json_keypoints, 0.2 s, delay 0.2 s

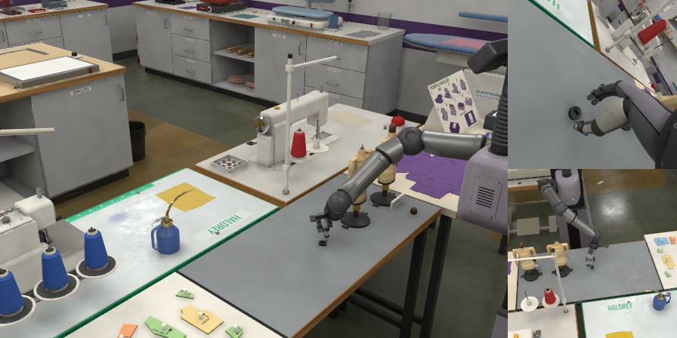R 533 91 804, 0 0 -100, 78 -63 0, 44, tips 13 11 105, 20 67 105, 6 68 105, -8 34 55. Base. Camera -314 1421 1795, 59 -68 -43, -75 -66 0
{"arm": {"points": [532.9, 91.2, 924.2, 508.3, 111.0, 804.1, 557.7, 70.9, 804.2], "thumb": [12.9, 11.4, 104.7], "index": [20.1, 67.4, 105.4], "middle": [5.6, 67.7, 104.9], "ring": [-8.3, 34.2, 55.1]}, "base": [0.0, 0.0, 0.000]}

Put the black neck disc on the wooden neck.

{"arm": {"points": [533.8, 91.0, 899.9, 511.6, 108.7, 779.9, 556.0, 72.8, 780.0], "thumb": [12.9, 13.7, 104.7], "index": [20.1, 65.4, 105.4], "middle": [5.6, 64.2, 105.0], "ring": [-8.3, 34.2, 55.2]}}
